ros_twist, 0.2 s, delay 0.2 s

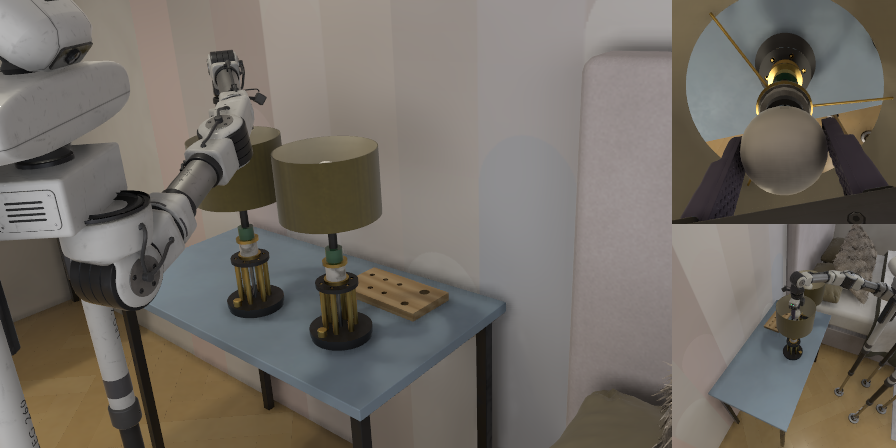R 277 670 402, -1 0 -100, 76 -65 -1, 58. Base. Camera 658 -878 802, -9 93 -35, 99 7 -8

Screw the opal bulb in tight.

twist: {linear: {x: 0.001, y: 0.000, z: 0.000}, angular: {x: -0.02, y: 0.06, z: -2.05}}
gripper: {position: 0.055}
cmd_vel: {linear: {x: 0.000, y: 0.000}, angular: {z: 0.00}}
